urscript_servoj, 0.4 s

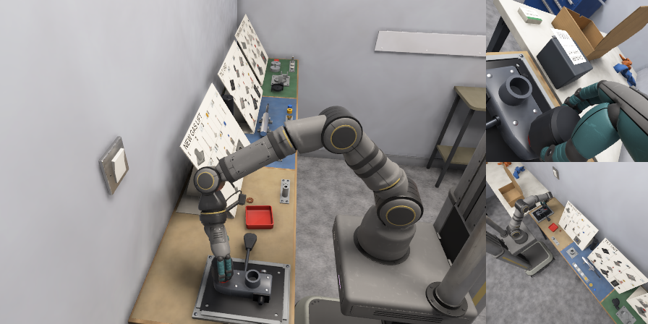R joints 4 36 17 85 30 69 -110, 477 165 98, 0 1 -100, -29 96 1, 47, tips 12 7 105, 20 66 106, 5 67 105. Torso joints 450. Base. Camera 371 668 807, 9 -79 -61, -99 -12 1
servoj([0.0738, 0.6250, 0.2950, 1.4756, 0.5206, 1.1978, -1.9233])
rq_move(105)
set_thumb([0.012, 0.007, 0.105])
set_index([0.020, 0.066, 0.106])
set_middle([0.005, 0.067, 0.105])
set_torso([0.450])
set_base([0.000, 0.000, 0.0000])

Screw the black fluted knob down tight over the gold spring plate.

servoj([-0.0061, 0.2788, 0.2211, 1.9833, 0.7824, 0.4587, -1.2924])
rq_move(152)
set_thumb([0.014, 0.029, 0.101])
set_index([0.019, 0.056, 0.104])
set_middle([0.005, 0.056, 0.103])
